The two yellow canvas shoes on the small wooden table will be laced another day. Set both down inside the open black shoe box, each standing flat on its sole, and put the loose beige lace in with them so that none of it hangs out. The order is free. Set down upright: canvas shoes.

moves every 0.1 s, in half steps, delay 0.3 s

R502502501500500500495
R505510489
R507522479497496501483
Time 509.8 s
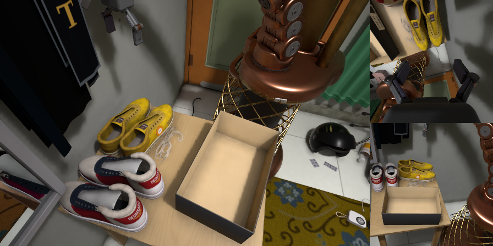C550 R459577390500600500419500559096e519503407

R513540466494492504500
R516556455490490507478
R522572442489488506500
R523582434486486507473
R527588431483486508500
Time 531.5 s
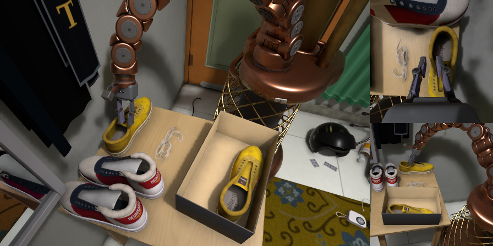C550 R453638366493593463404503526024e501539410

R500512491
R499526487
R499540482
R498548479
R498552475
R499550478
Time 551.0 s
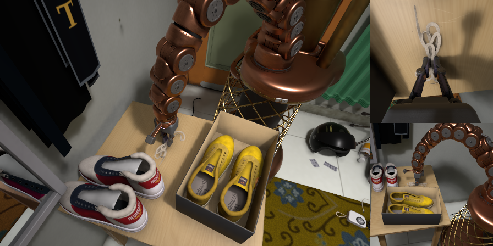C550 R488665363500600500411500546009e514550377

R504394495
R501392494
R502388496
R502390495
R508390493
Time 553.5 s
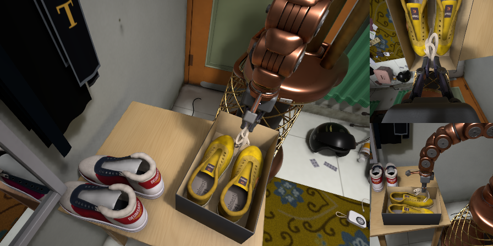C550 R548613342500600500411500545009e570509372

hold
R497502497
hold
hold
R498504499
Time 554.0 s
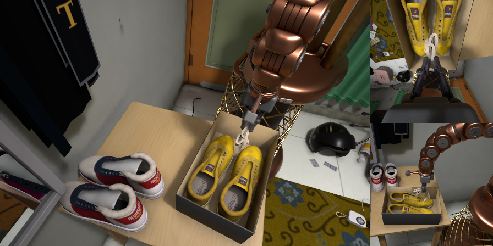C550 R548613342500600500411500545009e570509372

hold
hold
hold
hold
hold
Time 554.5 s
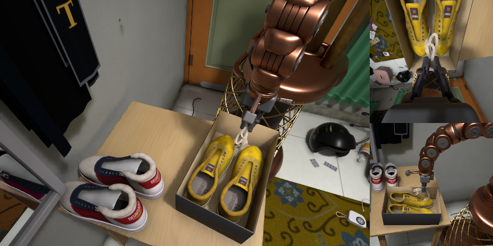C550 R547613342500600500411500545008e569509372

hold
hold
hold
hold
hold
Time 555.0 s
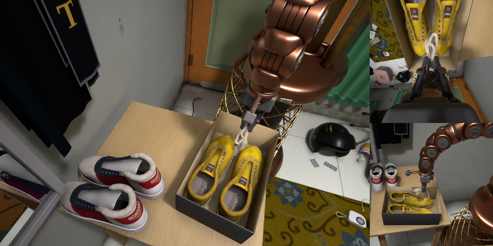C550 R547613342500600500411500545008e569509372

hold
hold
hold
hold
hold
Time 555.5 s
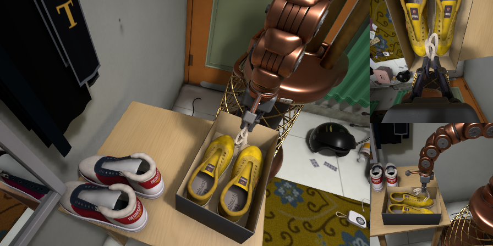C550 R547613342500600500411500545008e569509372

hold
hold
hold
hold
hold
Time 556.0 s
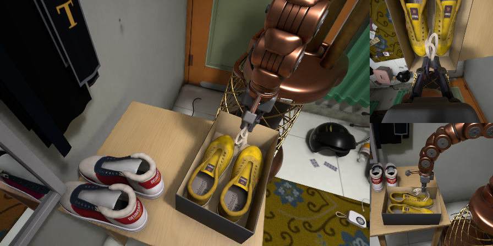C550 R547613342500600500411500545008e569509372

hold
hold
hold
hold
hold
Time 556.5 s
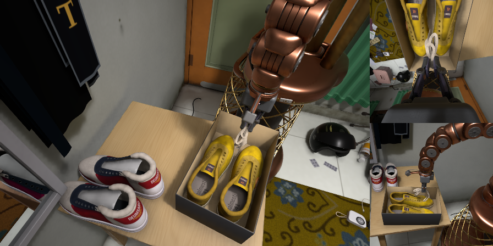C550 R547613342500600500411500545008e569509372

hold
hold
R499516497
R499532497
R501550498
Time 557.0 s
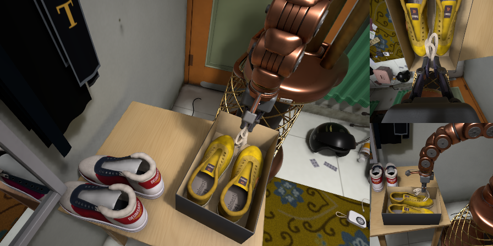C550 R547613342500600500411500545008e569509372

R501562498
R499574497
R500578500
R498578499
R500576500
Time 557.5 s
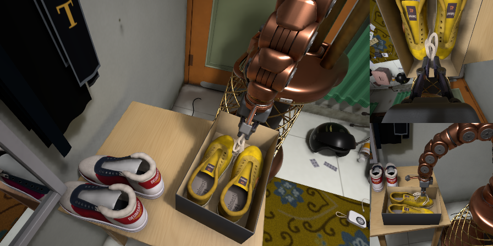C550 R547624342500600501411500545008e567515368

R499566497
R501552498
R499538497
R499530497
hold
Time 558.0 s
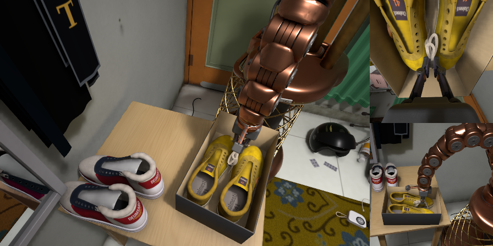C550 R547643342500600501411500545008e562528361

hold
R500502500
hold
hold
hold
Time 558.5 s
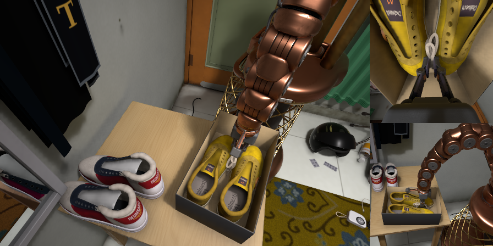C550 R547648342500600500411500545008e560532359

hold
R499504497500500500523
hold
hold
hold
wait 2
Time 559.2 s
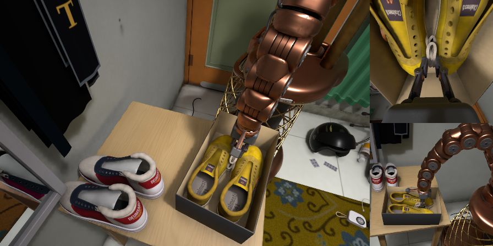C550 R547648342500600500411500545018e560532359

R499496497
R499484497
R498470499500500500506
R500456500
R501440498500500500517
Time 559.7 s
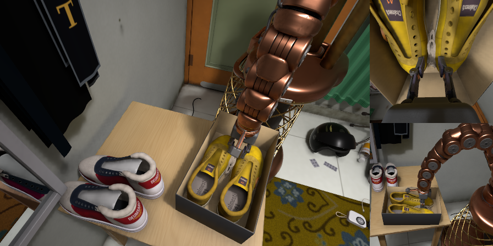C550 R547648342500600500411500545032e560532359

R500424496
R499418497501500498512e545428551
R499428497e543436546
R498440495502500501508e536446542
R499460497e527456538
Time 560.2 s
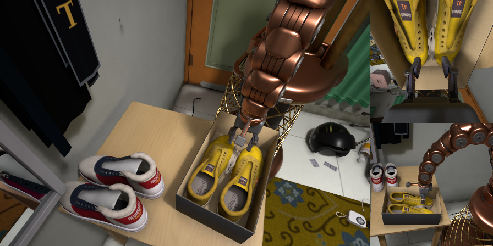C550 R547633342499600499410500545049e564521365

R501478498e523468532
Re519478526
R499500497
hold
hold
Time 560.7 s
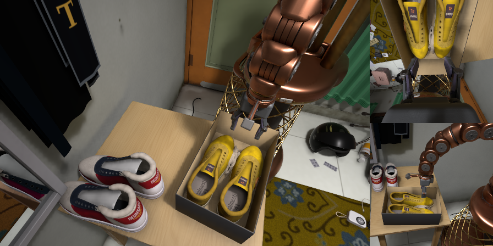C550 R547619342499600500410499544060e569512370

hold
hold
hold
hold
hold
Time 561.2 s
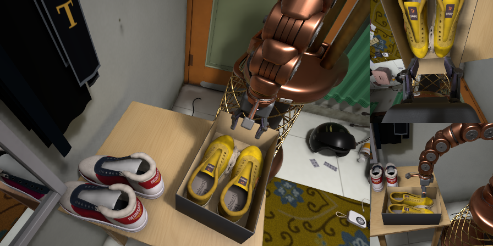C550 R547618342499600500410499545060e569512370

hold
hold
hold
hold
hold
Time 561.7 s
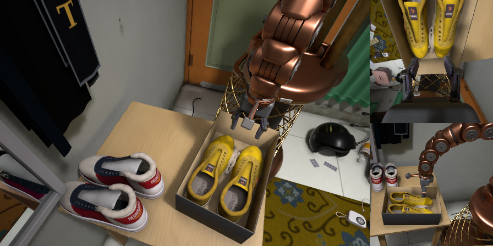C550 R547618342499600500410499545060e569512370

done
